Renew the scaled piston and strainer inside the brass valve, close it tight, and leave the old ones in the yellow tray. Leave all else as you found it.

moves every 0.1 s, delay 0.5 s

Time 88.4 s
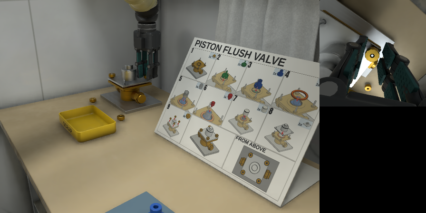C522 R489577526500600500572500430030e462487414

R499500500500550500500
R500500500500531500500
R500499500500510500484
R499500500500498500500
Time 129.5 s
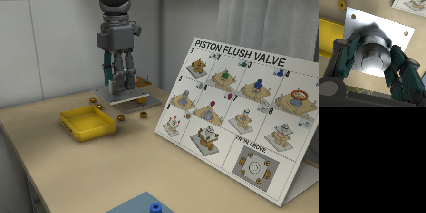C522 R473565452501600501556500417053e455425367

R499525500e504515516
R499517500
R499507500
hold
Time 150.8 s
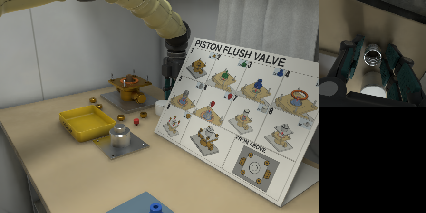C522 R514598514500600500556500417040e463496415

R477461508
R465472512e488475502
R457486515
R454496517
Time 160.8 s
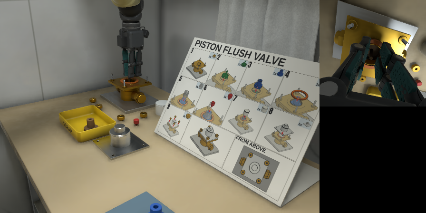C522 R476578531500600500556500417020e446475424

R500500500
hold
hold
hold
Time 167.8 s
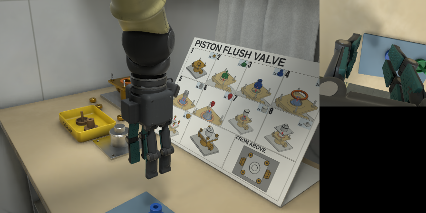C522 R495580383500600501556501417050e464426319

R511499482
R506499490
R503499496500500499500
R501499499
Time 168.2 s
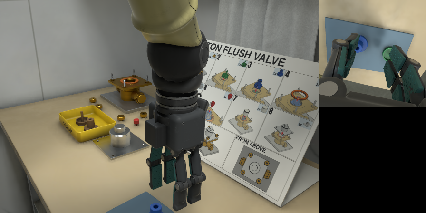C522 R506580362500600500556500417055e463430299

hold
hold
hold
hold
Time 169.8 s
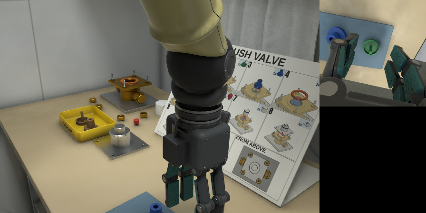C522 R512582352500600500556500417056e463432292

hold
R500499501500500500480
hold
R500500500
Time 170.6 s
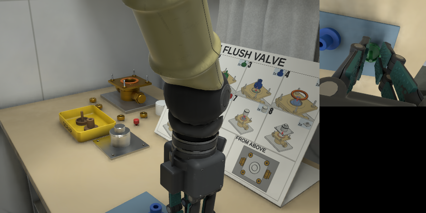C522 R511591352500600500556500417017e468436296

R500485500
R499471501
R499460502e480484483
R498454507e478482484
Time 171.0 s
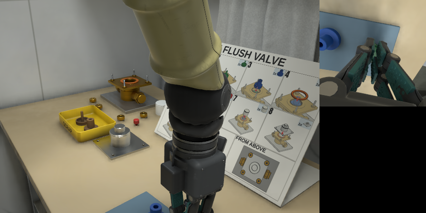C522 R511591352500600500556500417007e468436296

R496455516e480482493
R493465530e489485510
R491478543e498489525
R490491550e505493536
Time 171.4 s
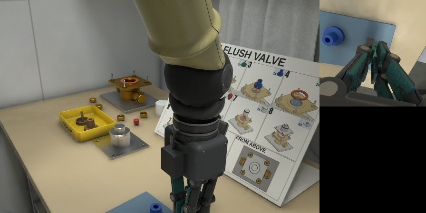C522 R511582352500600500556500417007e464433293

R490497552e508497540
R489500552e508499540
R489500552e507500540
R489500552e506500540
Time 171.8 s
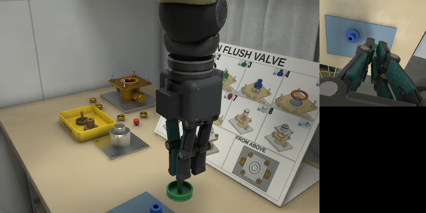C522 R509565361500600500556500417007e456425291

R489500552e505501540
R489500551e503503540
R490500551e502504540
R489500552e502505540
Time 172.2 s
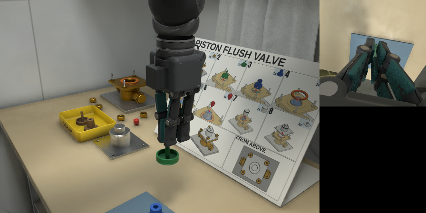C522 R505563384500600499556499417007e459422309

R489500552e501506540
R489500551e500507539
R490500551e499508538
R490500551e498509539
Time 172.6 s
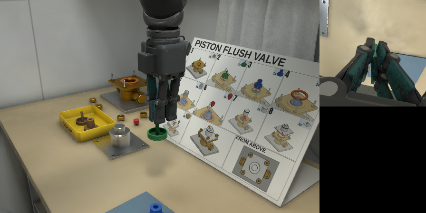C522 R500563407500600499556499417007e461423328

R489500551e497510538
R489500551e496511538
R489500551e496512538
R489500551e495513537
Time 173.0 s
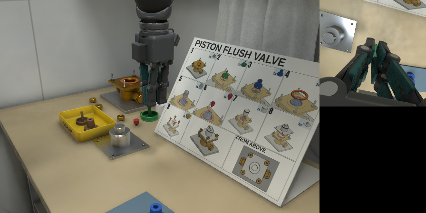C522 R496563430500600499556499417007e461425346

R489500551e494514537
R489500551e493516537
R490500552e492517537
R489501551e492519536
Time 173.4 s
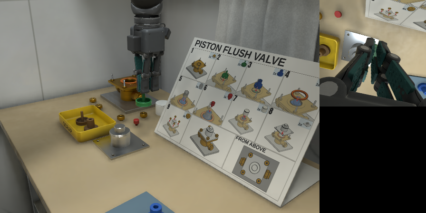C522 R491563453500600499556499417007e460429364

R489500551
R490500551
R489500551
R489500551
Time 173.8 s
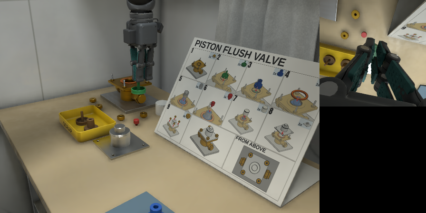C522 R487563476500600499556499417007e457436381

R490500551e489528535
R490502550e489532534
R490506548
R492515539
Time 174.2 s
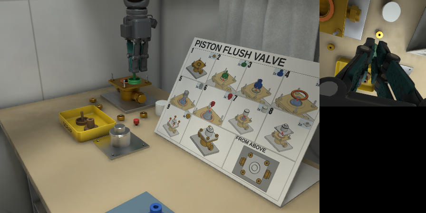C522 R482563499500600499556500417007e453445397

R494521528
R498517513
R501508503
hold
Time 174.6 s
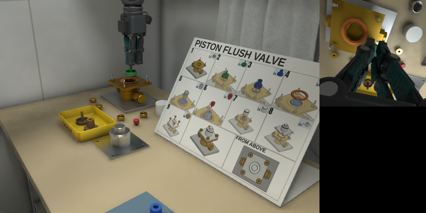C522 R478564521500600499556500417007e448458413

R500500499
hold
hold
hold
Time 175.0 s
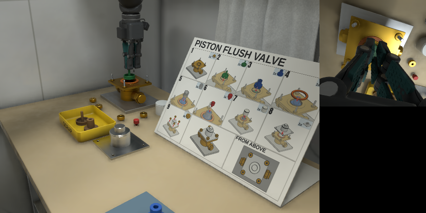C522 R476571531500600500555500417007e443471424

hold
hold
R500500499
hold
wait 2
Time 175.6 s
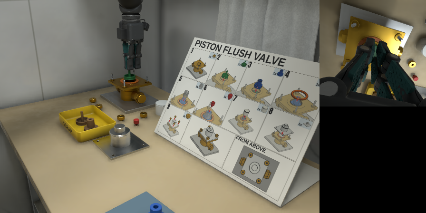C522 R476571531500600500556500417007e444471424

R500501500
R500502500
R500503500
R500504500
R499505500
R499505500
R500505500
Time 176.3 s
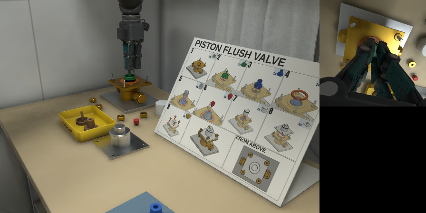C522 R476571531500600500556500417007e444471424

R500506500
R500506500
R500505500
R500505500
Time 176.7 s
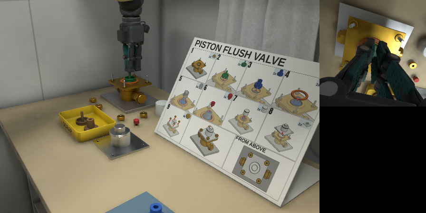C522 R476573531500600500556500417007e444472424

R500506500
R500506500
R500505500
R500505500
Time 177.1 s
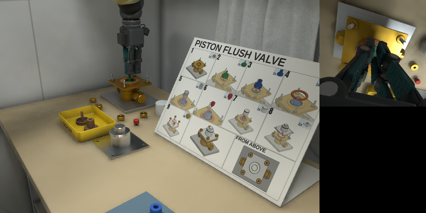C522 R476575531500600500556500417007e444473425

R500505500
R500504500
R500500500
hold
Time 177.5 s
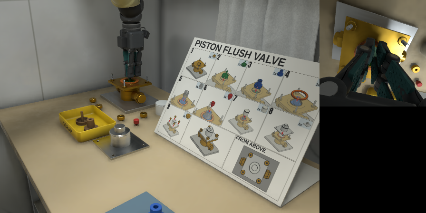C522 R476578531500600500556500417007e444474425

hold
hold
hold
hold
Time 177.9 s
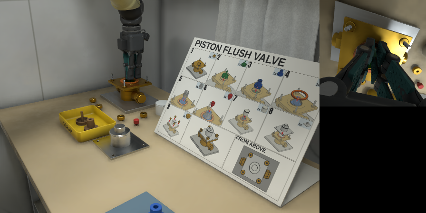C522 R476580531500600500556500417007e444475426

R500500500500500500513
hold
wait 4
R500492499
R500485497500500500503
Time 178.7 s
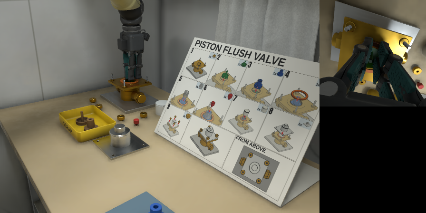C522 R476580531500600500556500417020e444475426

R502482484
R504484468500500500504
R507488456
R508495449500500501503
R508499447e517470464
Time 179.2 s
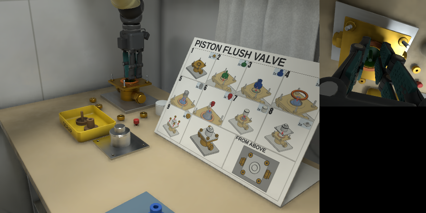C522 R476578531500600500556500417020e444474425

R508500448499500500500e515473464
R508499448
R507499447499500501505
R507499447
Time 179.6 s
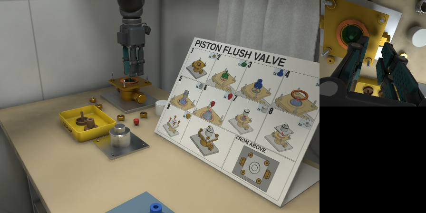C522 R478572516501600501556500417028e447461416

R508500447
R508500447e509481465
R508500448499500500505e509483464
R508500448e508484464
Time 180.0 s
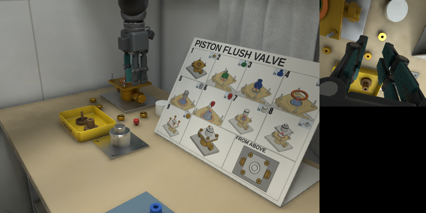C522 R481572493501600501556500417032e453447400

R508499448e506485464
R508499448499500500503e505486464
R508500448499500500505
R508500448
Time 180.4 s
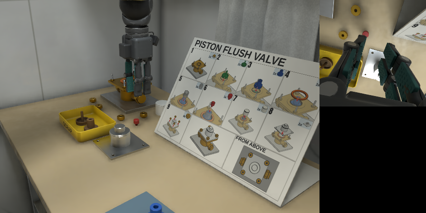C522 R485572469500600500556500417037e456438384

R507500448500500500503
R508499448
R508499448499500500500e503492461
R508499448
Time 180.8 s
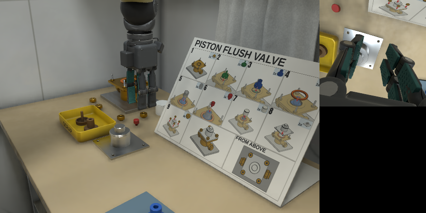C522 R488572446500600500556500417044e459431368

R508500448499500500505
R508499448
R507499448e500496459
R508500448499500500503
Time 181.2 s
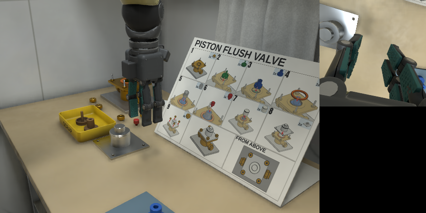C522 R491572422501600501556500417047e460425352

R508501448499500500505
R508503449
R507508452e499503466
R505516465
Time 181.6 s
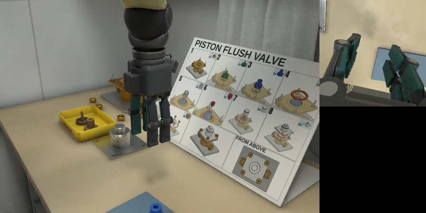C522 R494572399501600501556500417052e460422334

R503522480
R502515492
hold
hold
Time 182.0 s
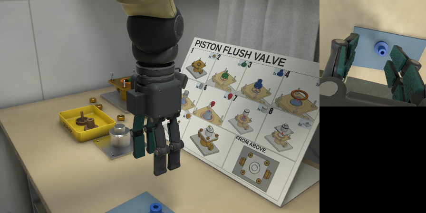C522 R498574373500600501556500417057e459422311

hold
hold
hold
R499500501
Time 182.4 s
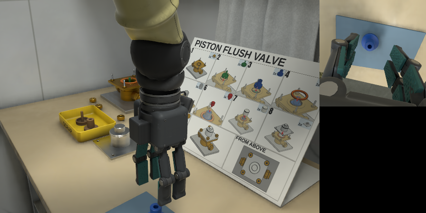C522 R499581368500600500556500417057e461424311

hold
R500500501
hold
hold
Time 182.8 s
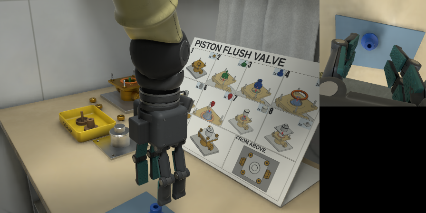C522 R499580368500600500556500417057e461424311

hold
R496511501500500500475
R494523502
R496524502
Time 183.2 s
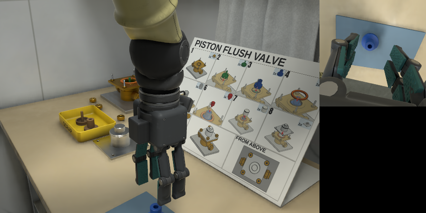C522 R499580368500600500556500417057e461424311

R498518501
R499514500e508509507
R499513500e508509505
R500508500e504505504
Re501501502
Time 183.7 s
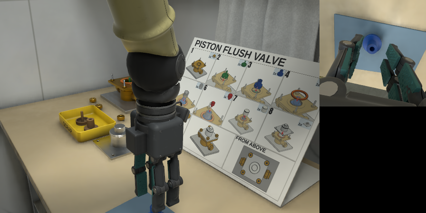C522 R497587368500600500556499417032e463426316

hold
R499499500500500500478
hold
hold
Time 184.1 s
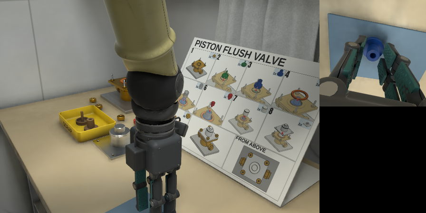C522 R497594368500600500556500417032e467430320

hold
hold
hold
hold
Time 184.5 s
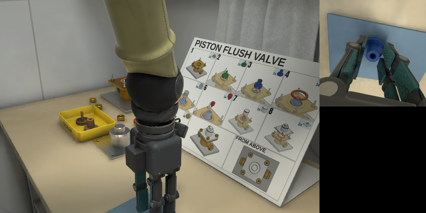C522 R497594368500600500556500417022e467430321

hold
R500499500
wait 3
R499494500
R499486500
R500472500
R500459502
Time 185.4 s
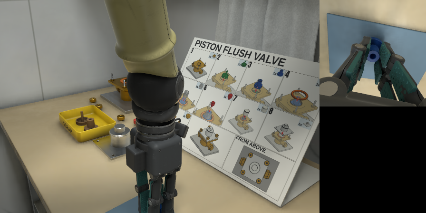C522 R497593368500600500556500417018e467430321

R498453508
R497454516e479483482
R495465531e488489500
R493479543
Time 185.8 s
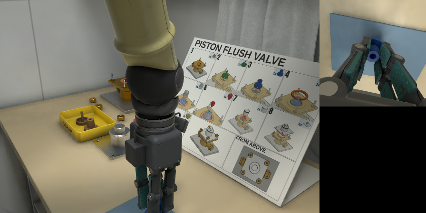C522 R497589368500600500556500417018e466428319

R493492551
R491498553
R491500553e505504539
R491500552e505506537
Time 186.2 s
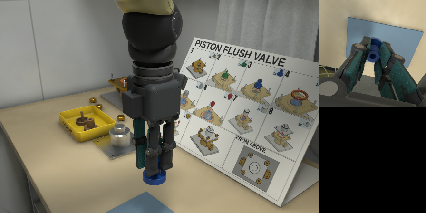C522 R496569373501600500556500417018e456420310

R492500552e504506538
R492500553e502506538
R491500553e501508538
R491501552
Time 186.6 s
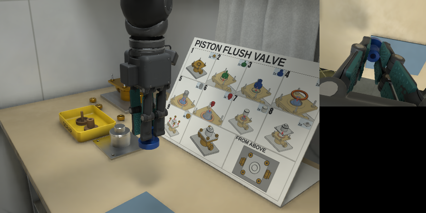C522 R493566396500600499556499417018e455418324

R491500552
R491500552
R491500552
R492500552e499513535
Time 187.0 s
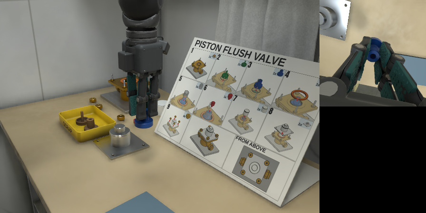C522 R489566419500600499556499417018e457420342

R492500552e499515534
R492500552e496516535
R491500552
R491500552
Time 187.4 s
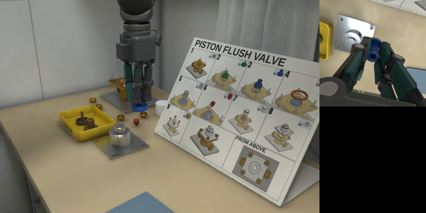C522 R486566442500600499556499417018e456424360

R492500552
R492500552
R491500552e494522533
R491500552
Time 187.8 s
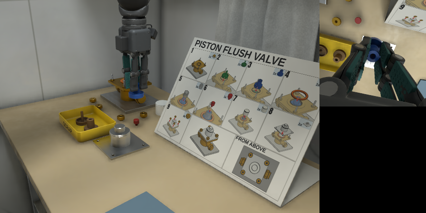C522 R482566468500600499556499417018e454432380

R492501552
R491501552
R491501552
R492502550
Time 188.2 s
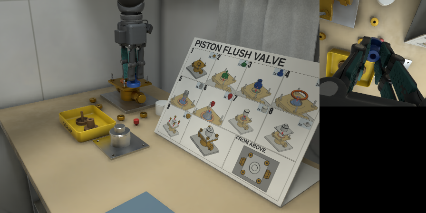C522 R479565489500600499556499417018e451439393

R494509543e492535529
R495514532
R498512517
R500506505
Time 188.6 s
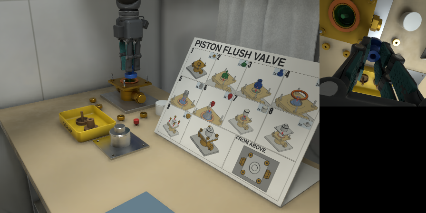C522 R476566512500600499556499417018e447450409

R500502499501500500500
hold
hold
hold
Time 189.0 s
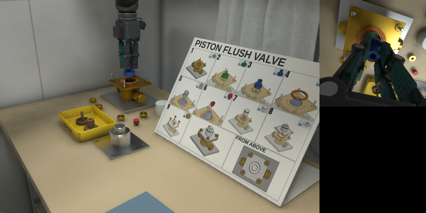C522 R473570529500600499556499417018e443465422

hold
R500500500
R500502500
R500504500
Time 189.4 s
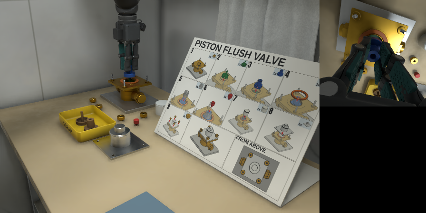C522 R473571529500600500556500417018e443467423

R500505500
R500505500
R499505500
R499505500
R500505499
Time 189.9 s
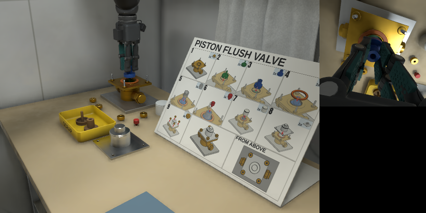C522 R473572529500600500556500417018e443467423

R500505499
R500505500
R500505500
R500505500
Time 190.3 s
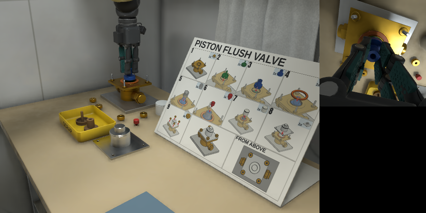C522 R473574529500600500556500417018e443468424

R500505500
R500505500
R500505500
R499504500
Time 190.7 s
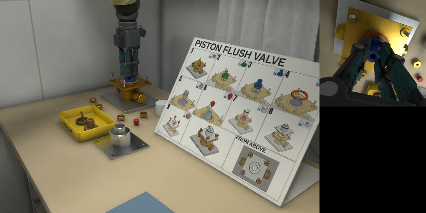C522 R473576529500600500556500417018e443470424

R499502500
hold
R500501500
hold
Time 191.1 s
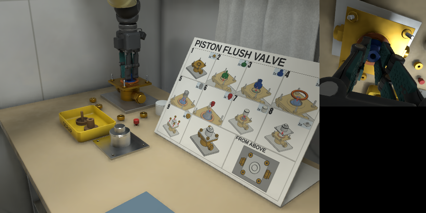C522 R473579529500600500556500417018e443471424

R500501500500500500514
hold
hold
hold
hold
